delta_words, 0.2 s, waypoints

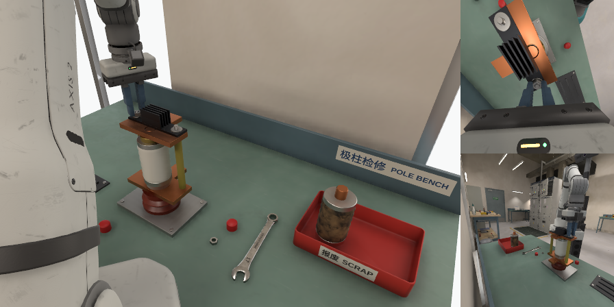R -222 333 677, 0 100 -1, -82 -1 -57, 16. Base. Camera 594, 0 56 83, 100 0 0

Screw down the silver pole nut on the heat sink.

R right 2 tipaway 0 open 15
